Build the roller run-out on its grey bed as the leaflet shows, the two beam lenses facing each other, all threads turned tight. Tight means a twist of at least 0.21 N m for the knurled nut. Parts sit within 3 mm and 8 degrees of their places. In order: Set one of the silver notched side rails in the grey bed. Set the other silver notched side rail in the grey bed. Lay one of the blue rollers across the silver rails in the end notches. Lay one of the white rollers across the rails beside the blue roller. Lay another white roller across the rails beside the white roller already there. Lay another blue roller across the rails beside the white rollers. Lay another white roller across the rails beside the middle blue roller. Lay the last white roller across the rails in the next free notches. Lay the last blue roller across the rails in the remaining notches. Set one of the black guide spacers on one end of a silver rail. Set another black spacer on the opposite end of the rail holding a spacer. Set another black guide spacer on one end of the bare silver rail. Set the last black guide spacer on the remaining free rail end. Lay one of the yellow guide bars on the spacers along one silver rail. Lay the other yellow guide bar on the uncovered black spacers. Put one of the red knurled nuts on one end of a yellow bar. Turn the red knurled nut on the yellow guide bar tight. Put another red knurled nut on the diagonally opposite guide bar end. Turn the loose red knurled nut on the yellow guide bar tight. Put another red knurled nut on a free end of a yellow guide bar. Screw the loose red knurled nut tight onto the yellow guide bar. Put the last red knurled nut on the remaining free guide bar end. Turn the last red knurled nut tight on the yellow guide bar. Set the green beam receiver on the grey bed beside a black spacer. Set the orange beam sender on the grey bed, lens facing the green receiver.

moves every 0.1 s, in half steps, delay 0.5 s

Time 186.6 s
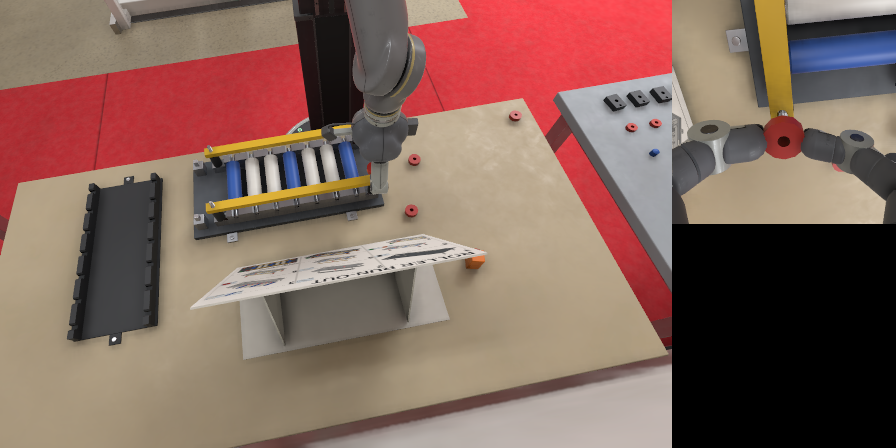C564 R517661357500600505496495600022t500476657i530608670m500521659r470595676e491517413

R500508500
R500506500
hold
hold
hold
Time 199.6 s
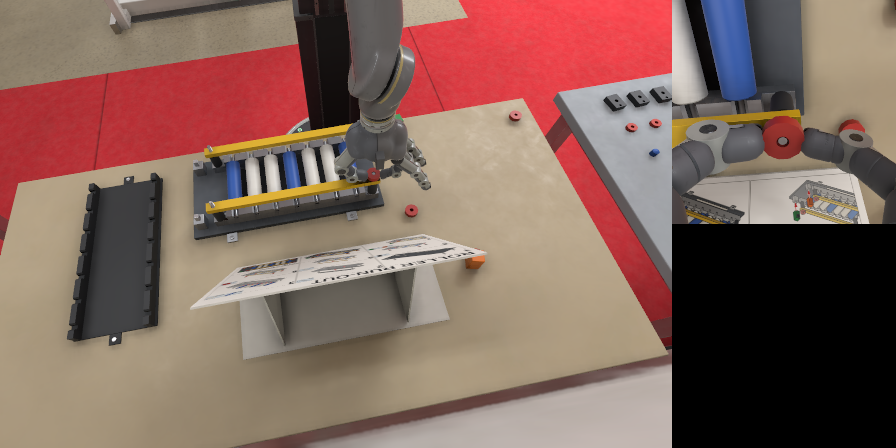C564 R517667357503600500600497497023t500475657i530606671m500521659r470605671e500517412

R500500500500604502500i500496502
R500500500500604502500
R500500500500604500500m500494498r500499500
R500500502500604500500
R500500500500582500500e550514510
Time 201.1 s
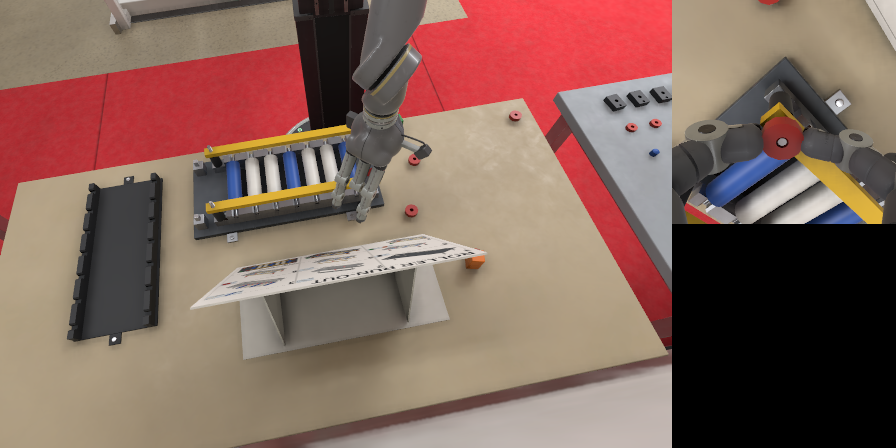C564 R516666357498600497446497416023t500474658i530595676m500521660r470594676e529520419

R500500498500392500500t500498499i500502499r500502499
R500500500502394498500t500500499i500516492m500501500r500515492
R500500500502394498500t500501500i500517491r500520489
R502500500500394498500i500515490r500520488
R502500500500394500500i500507494r500515489
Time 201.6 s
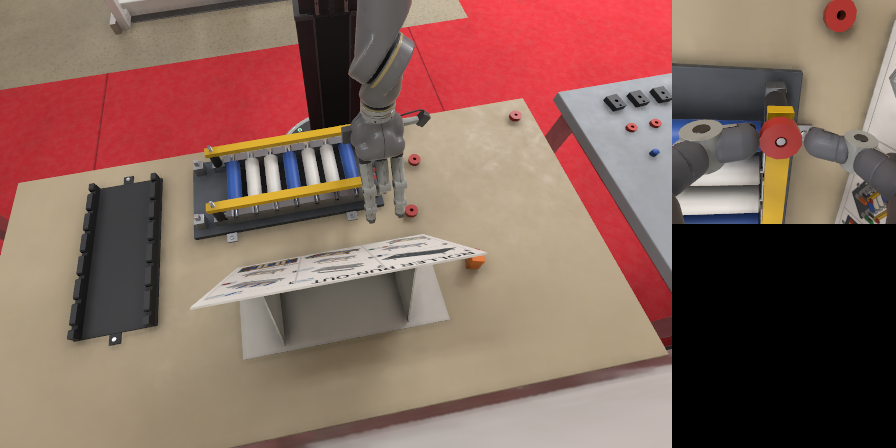C564 R516666357503599490532490406031t500471658i530595676m500525660r470594676e516515418

R502500502500394500500i500508494r500510492e460516486
R502500502500394500500i500514489r500507494
R500500502500396500500i500514488
R500500502502394500500i500508493
R500500500502394500500i500505496r500501499
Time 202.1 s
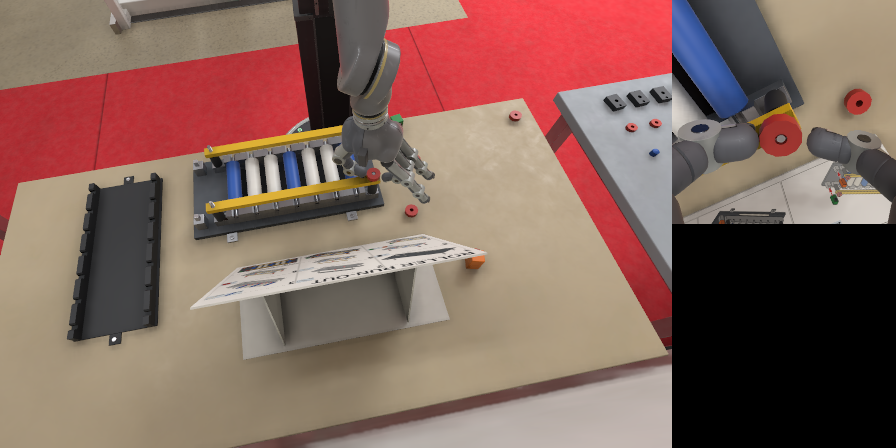C564 R517666357510599498597490480033t500470658i530610669m500526660r470615665e496516413

R500502502500394500500i500505496r500501499
R500502502492396502500i500503497
R500502502488402504500
R502502502492440502500i500501499
Ri500503497
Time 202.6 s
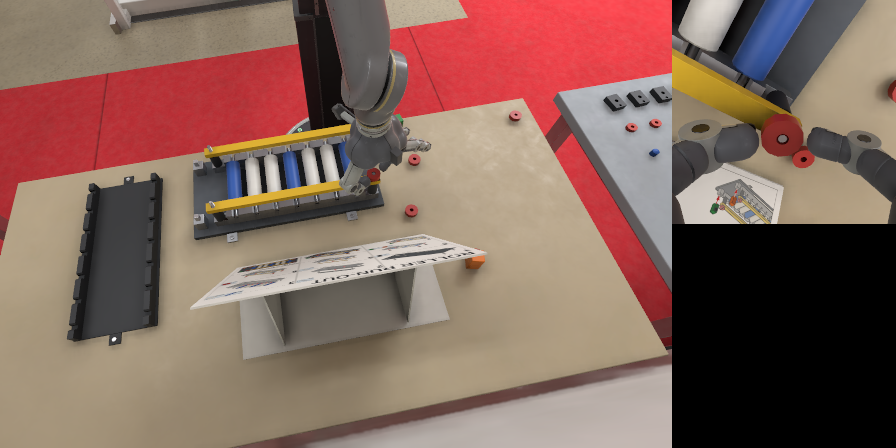C564 R517666357507599508567490574033t500470658i530621660m500526660r470624658e486521410

hold
Ri500503497
R500498500498500500500
hold
R498500500500502500500t500505500i500502498m500494499
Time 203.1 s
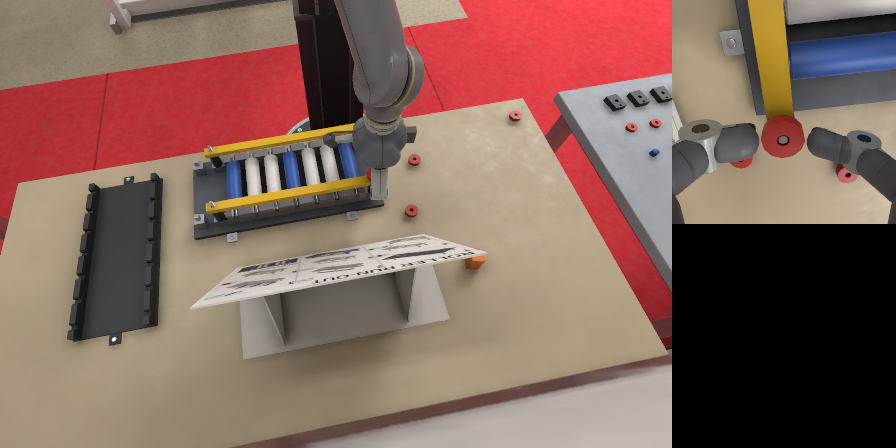C564 R517666358500600504495496600033t500470658i530623659m500526660r470624657e483522409

R498500500498506500500
R500500500498508500500t500505500m500495500
R500500500500510500500t500499500m500499500
R500500500500532500500t500501499i500502498m500495498r500498502
R500500498500572500500t500504497i500498502m500491495r500495505e528490505
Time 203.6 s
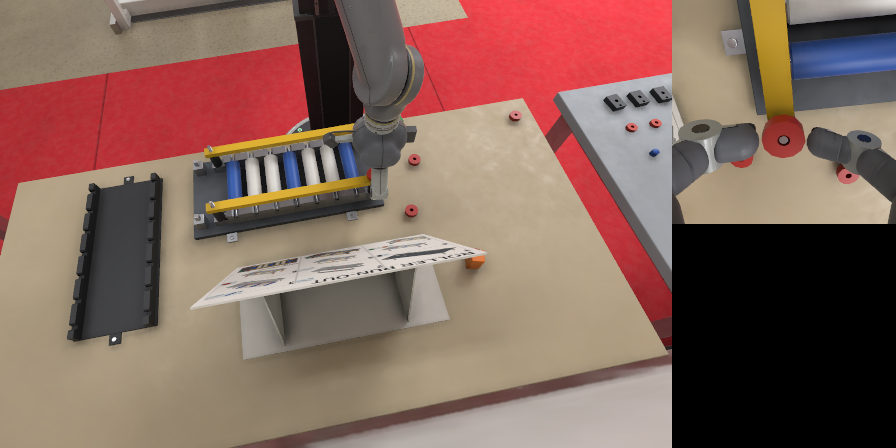C564 R517666357500600504496496600032t500471658i530622659m500526660r470624657e483522409

R500500498500598500500t500506497i500494505m500489495r500493506
R502500498500604500500i500492506m500491496r500492506
R500498496500604500500t500506498i500491506m500490496r500492506
R500498496500606500500i500493505r500492506
R500498498500604502500i500492505r500492505
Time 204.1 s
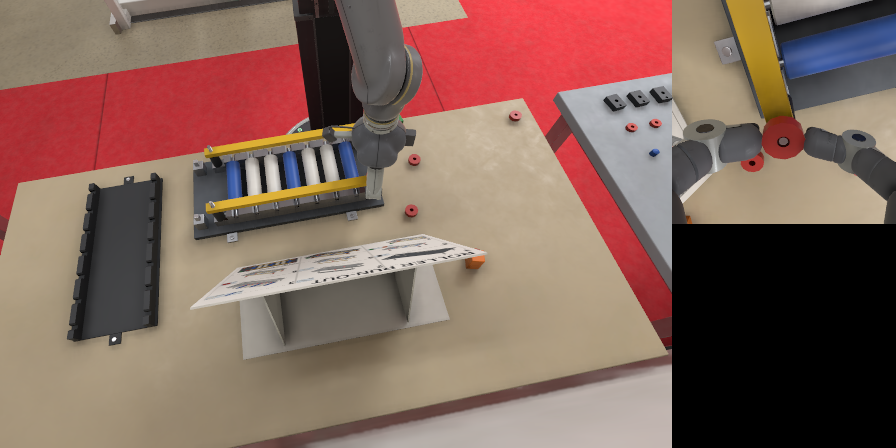C564 R517667357501600503518497598026t500473658i530621660m500522660r470624658e484521409

R500500498500604502500i500492505r500492505
R500500498500604500500t500505498m500491496r500492505
R498498498500606500500i500495503m500492497r500492505
R498500498500606500500t500504498i500496502m500493497r500492505
R498500498500604500500r500494503
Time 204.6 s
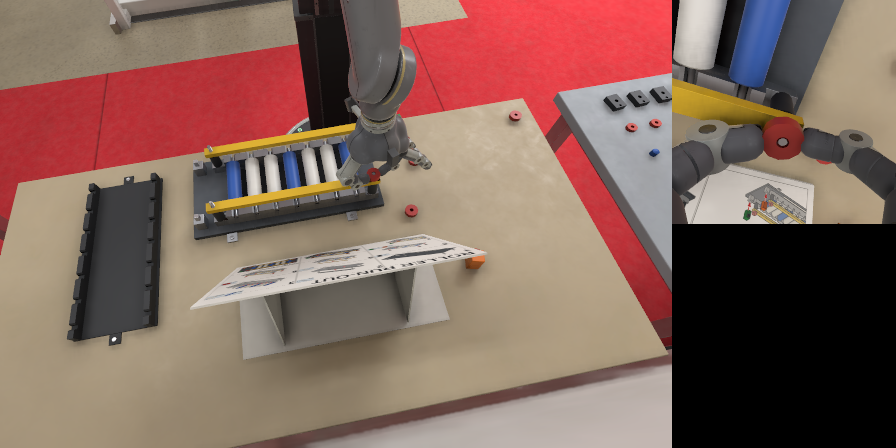C564 R517667357503600501593497537023t500475657i530610669m500521660r470612667e493518411

R498500498500604500500i500498501e554498510
R498500500500606500500t500504499i500498501m500494498
R500500500500606502500i500498501r500498501
R498500502500604502500r500497501
R498500502500604500500
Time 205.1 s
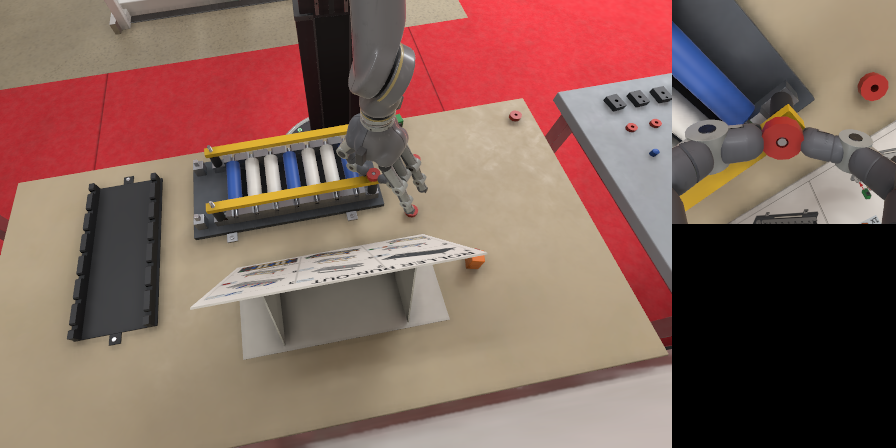C564 R516667357502600498580497440023t500474657i530601674m500521660r470600674e504517413

R500500502500606500500i500499500m500495497
R500500500500580500500m500496498
R500500500500536500500i500499500r500501500
R500500500500508500500t500503498i500498500r500501499
Rr500501499
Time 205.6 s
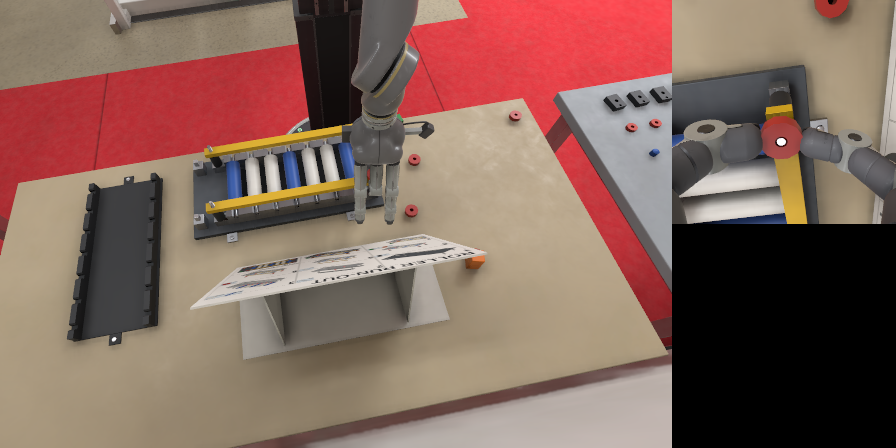C564 R516667357499600497491497400023t500474658i530598675m500520660r470595676e519517416

hold
Rt500502499i500501500m500498499r500501500
R500498500500496500500t500500501m500499500r500500501
R500498500498470502500t500499500m500501500
R500498498494426504500t500497500m500503500
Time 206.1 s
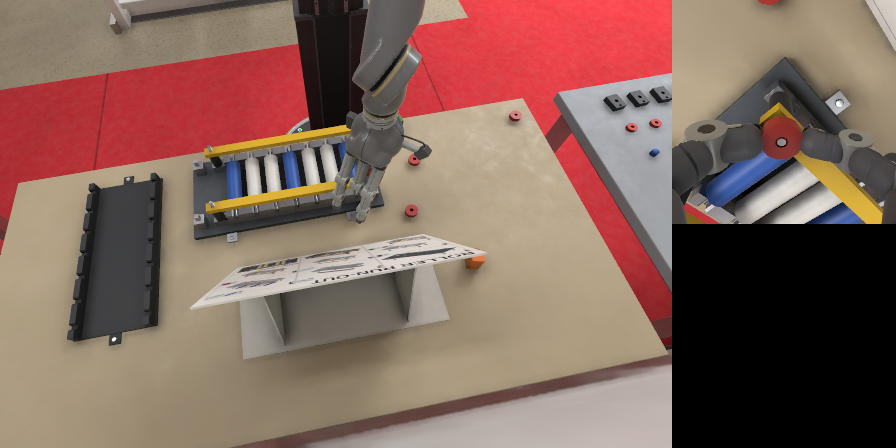C564 R516667357499600497445497416023t500474658i530596676m500521660r470595676e527519418

R500498498490398502500t500496500m500504500r500499500
R498498500490392500500
R498498500494394500500t500498500
R502500500498394500500t500500499i500512494m500502500r500513493
R504500498500394500500t500501500i500517490r500519489
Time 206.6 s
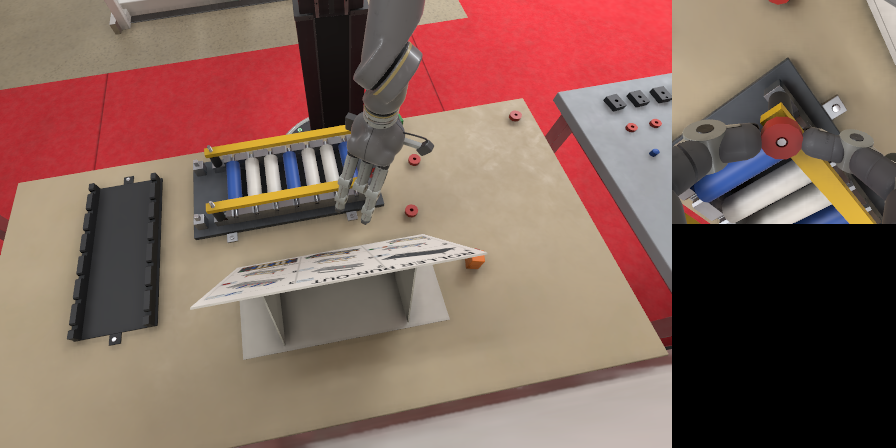C564 R516666357498600496462495408026t500473658i530596675m500522661r470596676e526518418

R500500498502394500500i500516490r500520488
R500500500502394498500i500516489r500517488
R502500500500394498500i500512491r500512491
R502500502500394500500i500508493r500508494e454516486
R502500502500394500500i500503497
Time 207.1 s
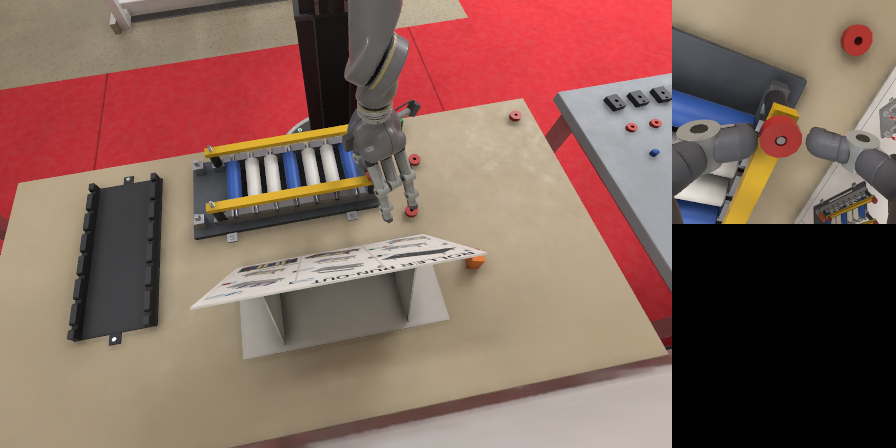C564 R517666356506599491560489420033t500470657i530603673m500526661r470601673e507514416

R502500500502394500500r500501499
R500500500502394500500i500503497
R500500502500396500500i500503497r500502498
R500500504500396500500e484516487
R500500502498394502500i500503497
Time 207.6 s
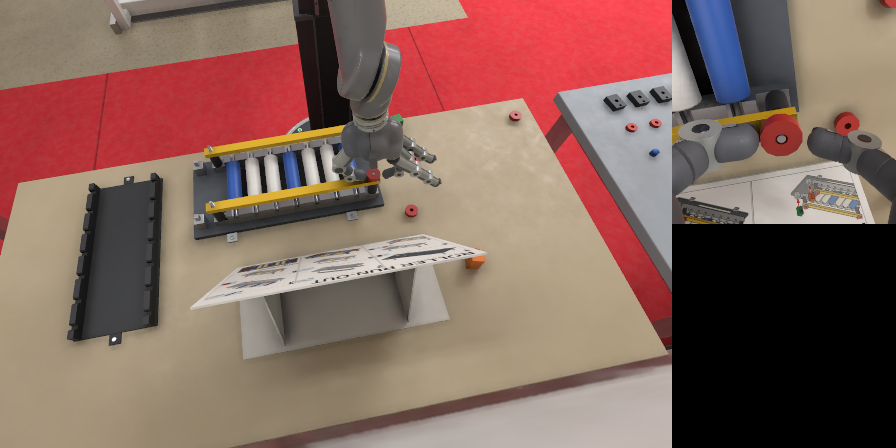C564 R517666357510600501599490511033t500470658i530620661m500527661r470624658e491517412

R500504502490394502500i500503497
R500504502488418502500i500503497
R500500500494462502500i500503497
Ri500504496
hold
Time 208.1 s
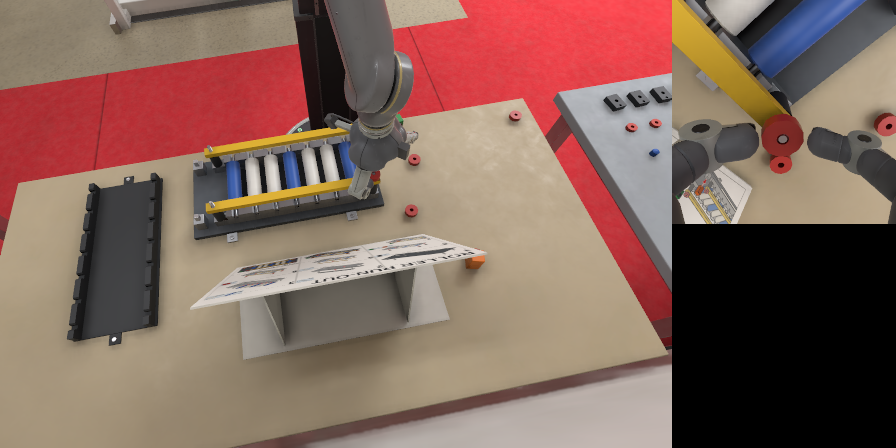C564 R517666357504600509542490590033t500470658i530619662m500527661r470622659e482522408

Ri500506495
R500500502498504500500t500505500i500509492m500494499r500502498
R500500502498506500500i500509492
R500500500498508500500t500505500
R500500500498510500500t500499500m500499500
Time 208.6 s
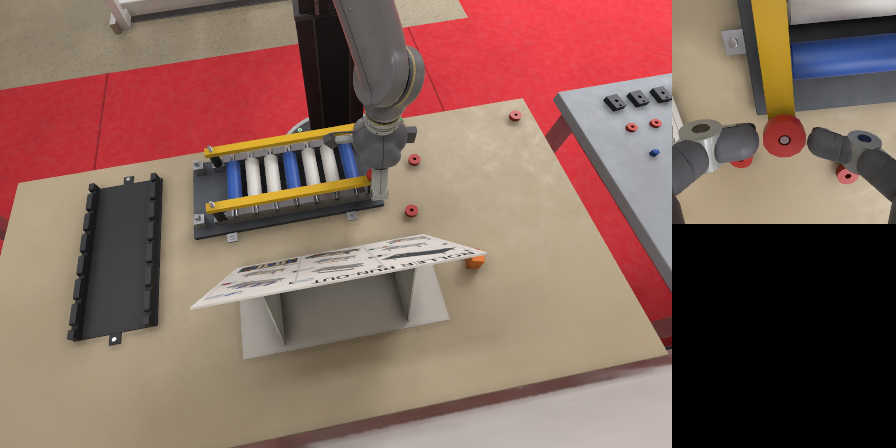C564 R517666357500600504495496600033t500470658i530615665m500527661r470623659e481523408

R500500500500532500500t500500499i500504496m500495498r500502498
R500500500500570500500t500503498i500499500m500491496r500498502
R500500498500596500500t500506497i500496503m500489495r500494505
R500498498500606500500i500494504r500492506
R498498496500606500500t500507497i500496503m500489495r500492506
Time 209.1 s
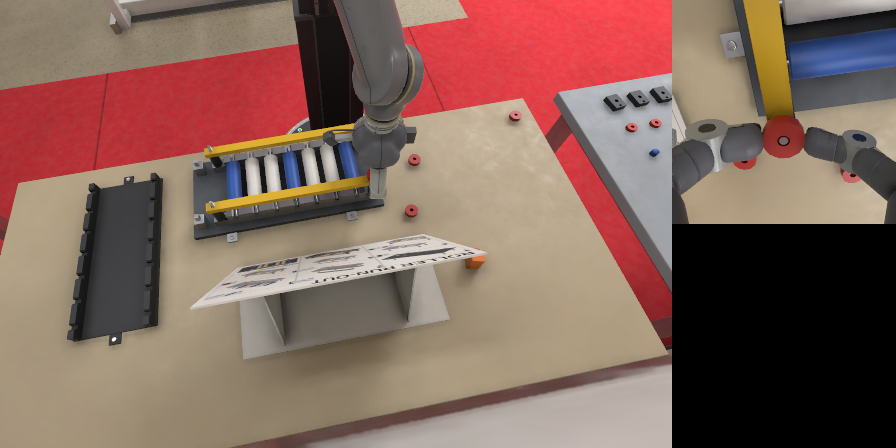C564 R517667357500600503500497600026t500474658i530620661m500523660r470622660e482522409

R498500498500604500500i500498502r500494504
R498498498500606500500r500498501
R498498498500606500500i500500499m500489496e544488512
R498498500500606500500
R498498500500606500500t500506498i500496502m500490496r500504497
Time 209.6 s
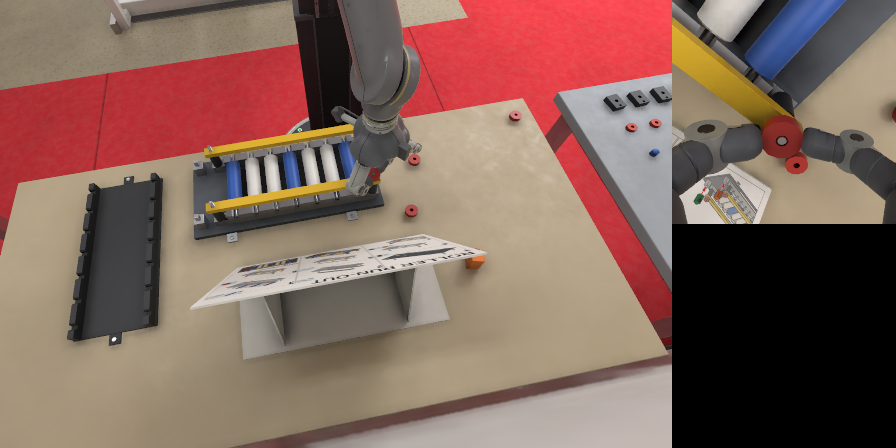C564 R517667357502600502570497571024t500474657i530610669m500521660r470613667e488520410

R498500500500604500500t500505498i500492505
R500498500500604500500i500492505m500491496
R500498502500604500500i500494503r500505497
R500500502500604502500t500505498m500492497
R500500502500606502500i500498501
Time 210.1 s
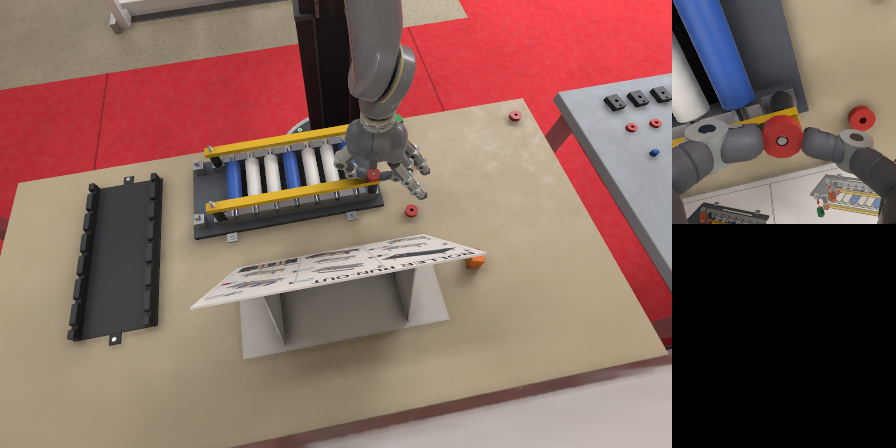C564 R517667357503600499597497476024t500474658i530608670m500521660r470603673e498517412

R500500502500606500500i500497501m500493497
R500500502500604500500t500504498
R500500502500604500500
R502500500500582500500i500498501
R502500500500538500500
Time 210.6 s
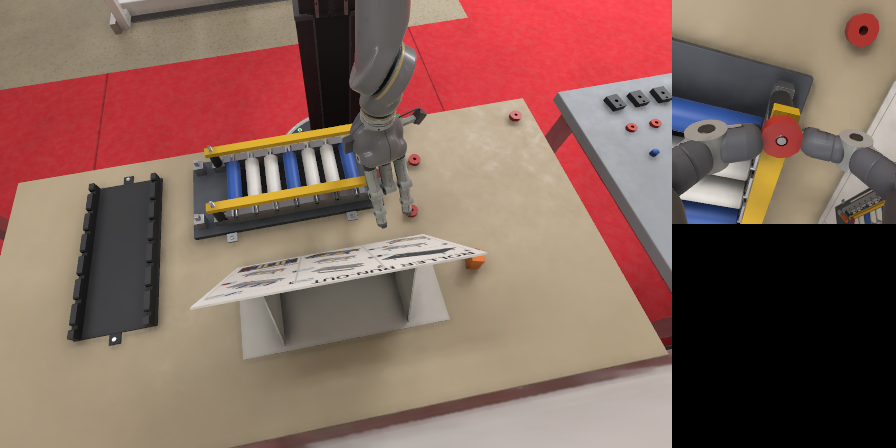C564 R516667357501600497531497405024t500474658i530599675m500521660r470606672e510516415

hold
hold
R502498500t500503499m500495498
R502498500500486502500t500501499m500498499
R502498498496446502500t500499500m500501500
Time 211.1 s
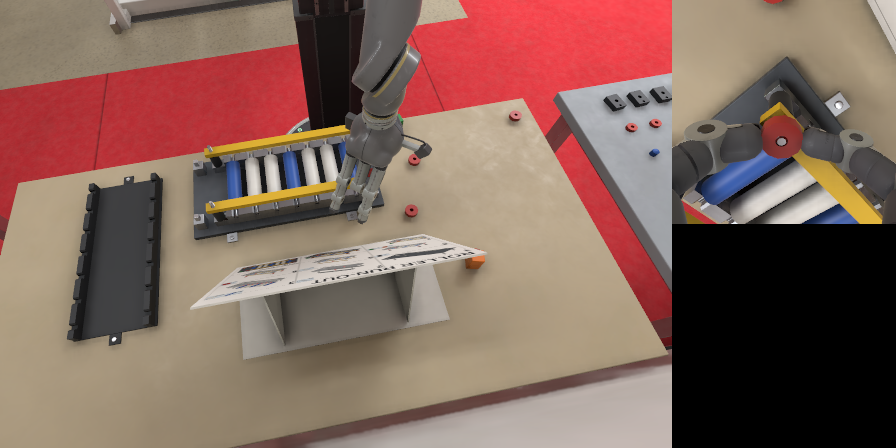C564 R516667357499600498446497416024t500474658i530595676m500521660r470607671e523518417

R502498498492408504500t500498500m500502500
R498498500490392502500t500496500m500503500
R498498500492392500500t500496500m500504500
R500498498496392500500
R502498498500394500500t500499500i500512494m500503500r500506495
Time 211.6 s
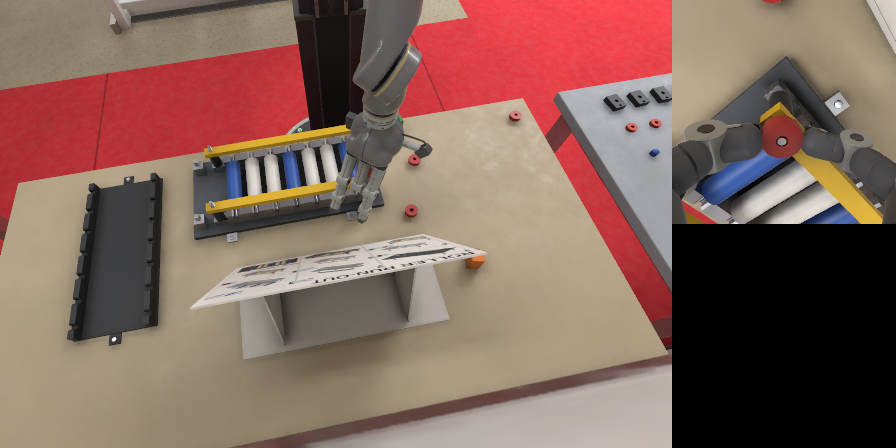C564 R516667357498600497454496411025t500473658i530594677m500522661r470607671e524518418

R502500500500394498500t500501500i500517491r500511491
R500500500500394498500i500517490r500509493e435510483
R500500500500394498500i500515490m500500499r500509493
R502500500502394500500i500513490r500514488
R502502500502394500500i500510492
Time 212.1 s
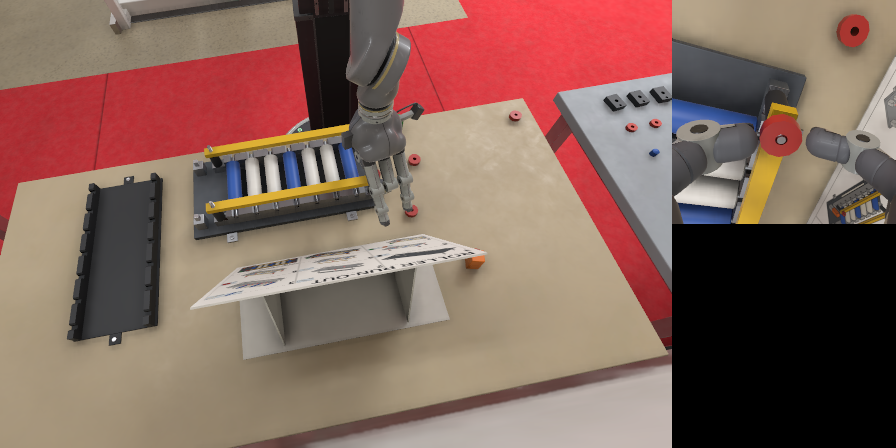C564 R516666356504599491551490415033t500469658i530595677m500526661r470607671e507514416

R502500500500394500500i500505495
R500500502500394500500i500505496r500509492
R500500502500394500500i500504496r500508493
R500500502500396500500r500505496
R502500502500394500500r500503497
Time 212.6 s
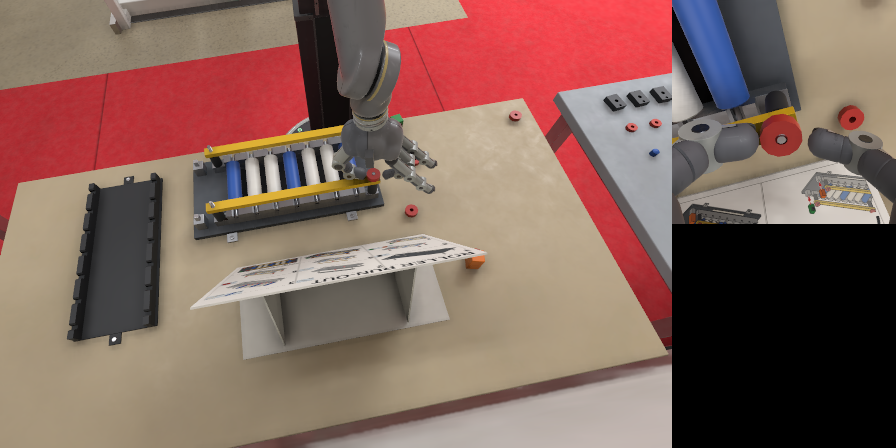C564 R517666357510599500599490500033t500470658i530620661m500527660r470616664e490517412

R502502502494394502500i500503497
R500504502488402504500
R500502502490440502500
Ri500503497
hold
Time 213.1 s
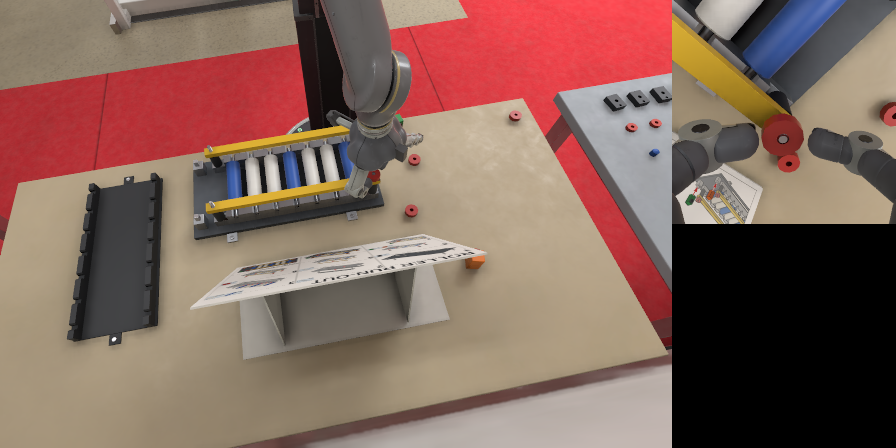C564 R517666357505599509551490585033t500470658i530621660m500527660r470625657e480523408

Rr500499501
Ri500503497
hold
Ri500503497
R500500502i500503497
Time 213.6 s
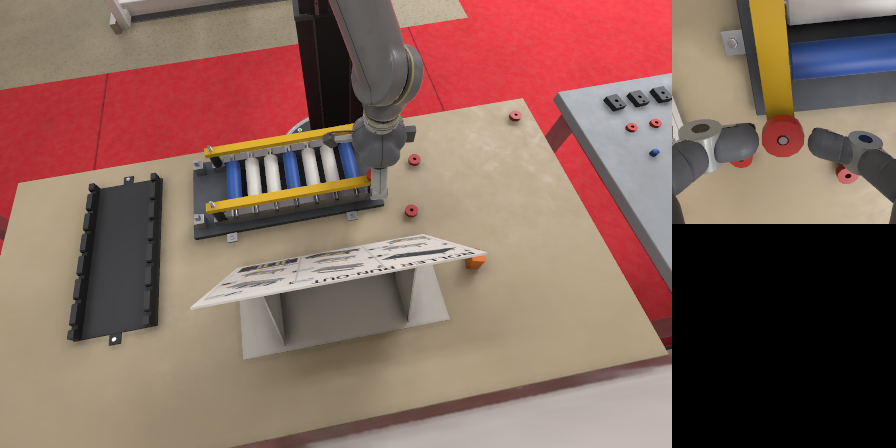C564 R517666357500600504496496600033t500470658i530620661m500527660r470625656e478523408

Ri500503497
Ri500503497
Ri500504496
hold
Rt500505500i500509492m500495500
R500500500498504500500
R500500498498508500500
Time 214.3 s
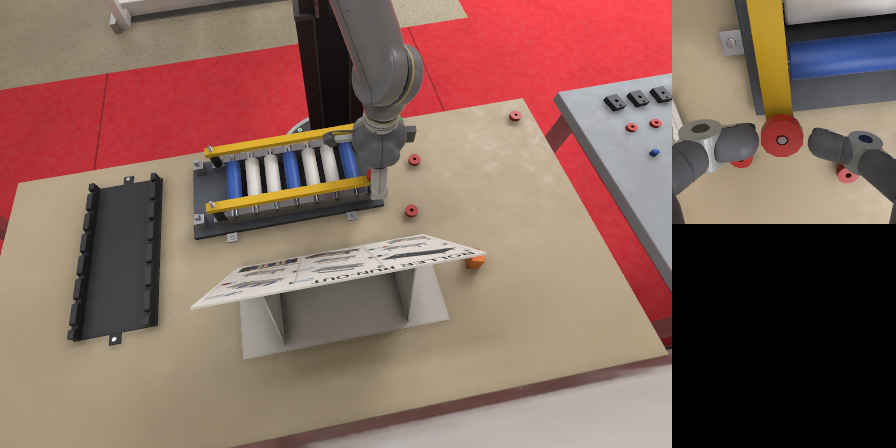C564 R517666358500600504496496600033t500470658i530615665m500527660r470624657e479523408

R500500500500510500500t500499500m500500499
R500500500500532500500t500501499i500503497m500496498r500496503
R500500500500572500500t500504497i500499501m500492496r500493506
R500500500500596502500t500506497i500495504m500491496r500492506e538486507
R500500498500604502500t500507498i500494505m500491497r500492506
R502498498500606500500i500493505r500492506
R500498498498606500500i500494504r500492505
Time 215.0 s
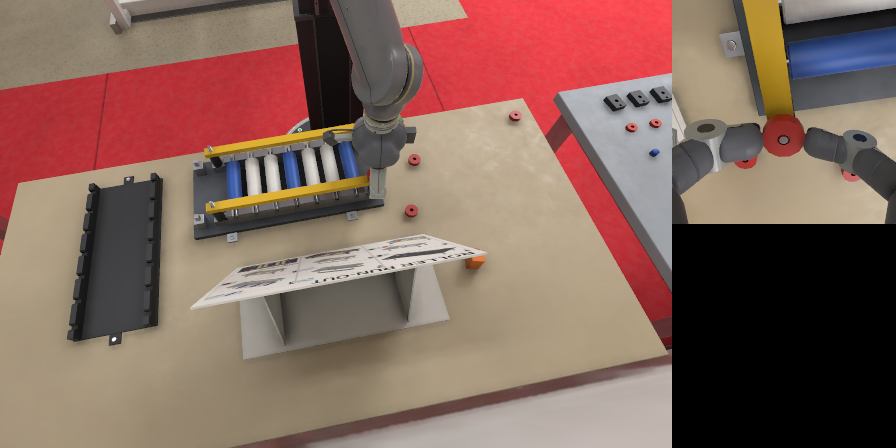C564 R517666357500600503501497600027t500473658i530619662m500523660r470624657e479523408

R500500498500604500500m500491497r500492505
R500500498500604500500r500492505
R500500500500606500500i500502498m500492497r500492505
R500500500500606500500t500505498r500492505
R500500500500604500500m500493497r500492504
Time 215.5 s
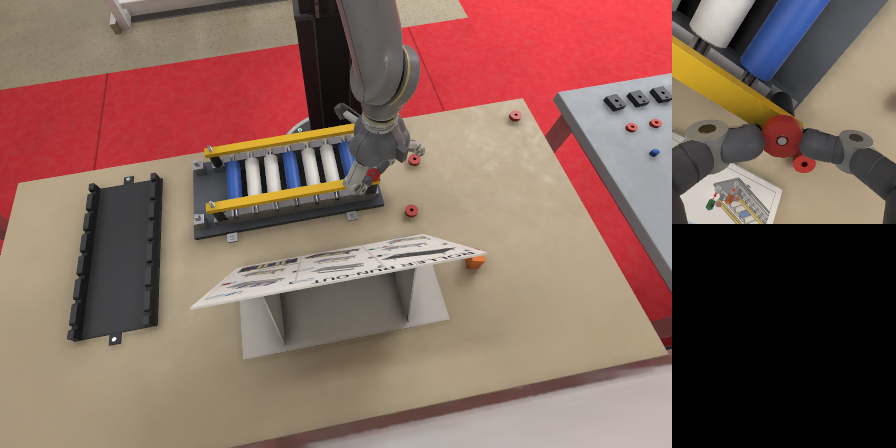C564 R517666357502600502577497563023t500475657i530612668m500521659r470614666e487520410

R500500500500604500500m500494497
R500500500500606500500
R500500500500606502500t500504498r500498501
R500500502500604502500m500494498
R500500502500604500500
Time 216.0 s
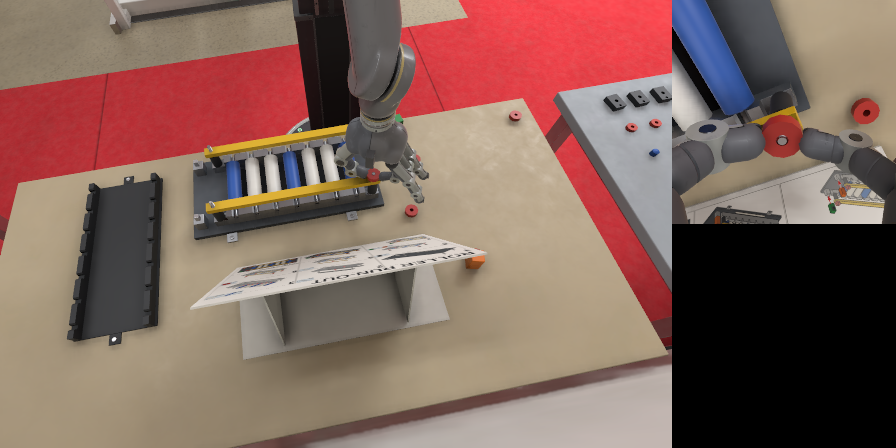C564 R517667357503600499594497467023t500475658i530603674m500520659r470601673e498517412

R500500502500606500500r500499500
R502500502500606500500e560508510
R502500502500580500500
R502500500500536500500
hold
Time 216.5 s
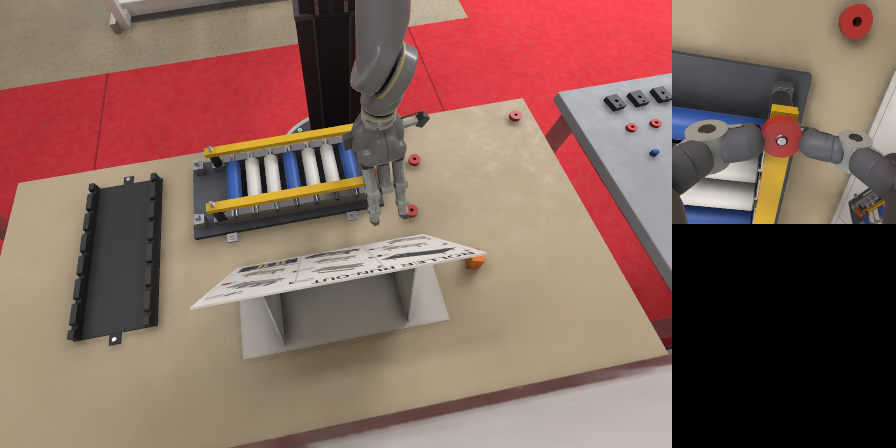C564 R516666357500600497521497402023t500474658i530602674m500521659r470595676e510516415

hold
Rt500503499i500505497m500496498
R500498500500488502500t500501499i500502499m500498499
R500498500496448502500t500499500i500501500m500501500
R500498498492408504500t500498500i500499500m500502500
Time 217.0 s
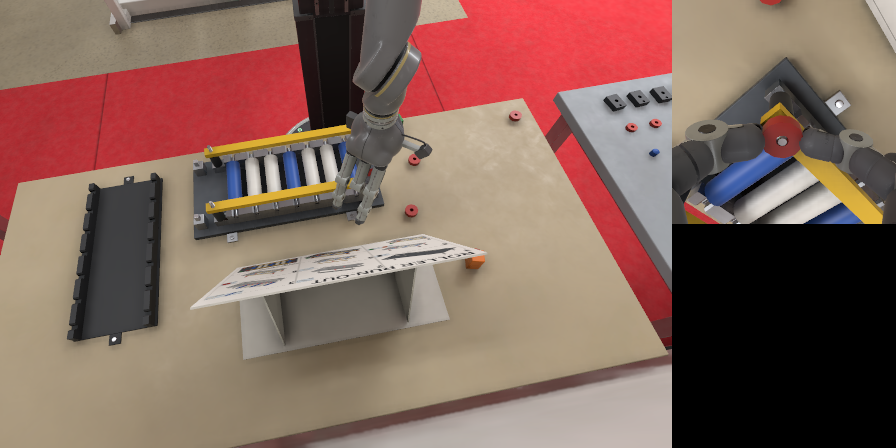C564 R516666357499600497446497416023t500474658i530602674m500521660r470594676e522518417

R500498498490394502500t500496500m500503500
R500498500492392500500i500497502m500503500
R500498498496392498500t500497500i500501500m500503500r500505498
R500500500500394498500t500499500i500503498r500507497
R500500500500394500500i500511493r500516491
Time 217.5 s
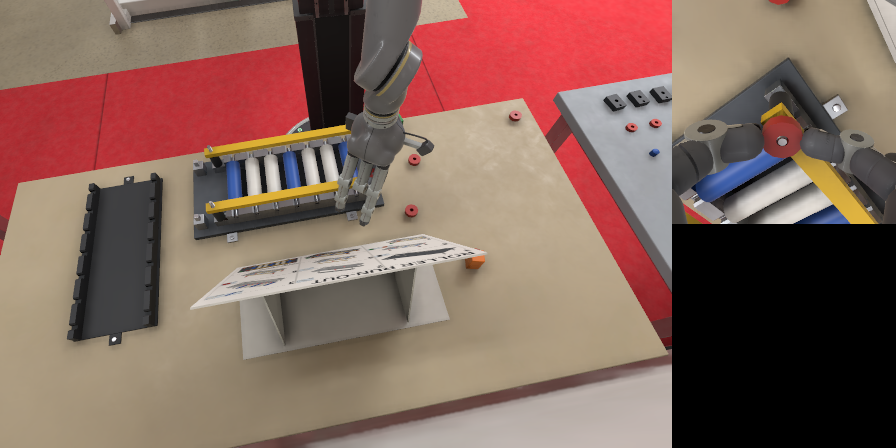C564 R516666357498600496462495408025t500474658i530603674m500522660r470594676e520517417

R500500500500394500500t500501500i500516489m500501500r500516490
R502500500500394498500i500514491r500516489
R502500500500394498500i500514489r500512491
R500500500502394500500i500510492r500509494
R502500500500394500500r500506496
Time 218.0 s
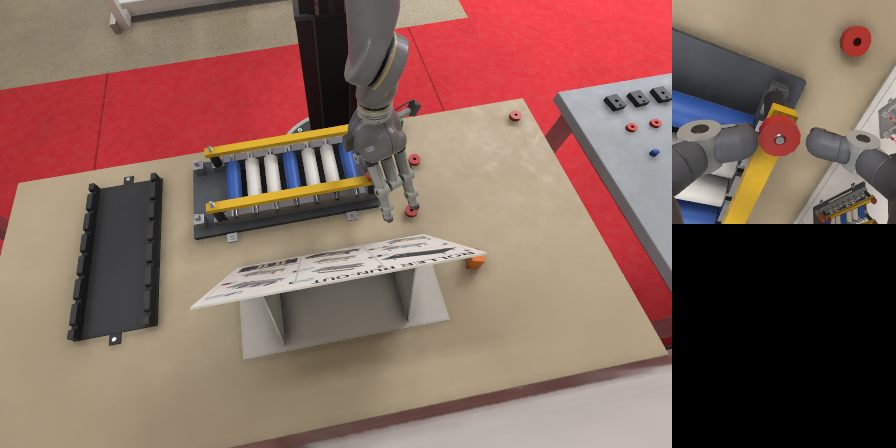C564 R517666357506599492560490420033t500470658i530602674m500526660r470598675e501514415

R502502502500394500500r500504497
R500500502500394500500i500502498
R500500500500396500500r500502498
R500502502500396502500i500503497e490516488
R500502502494394504500
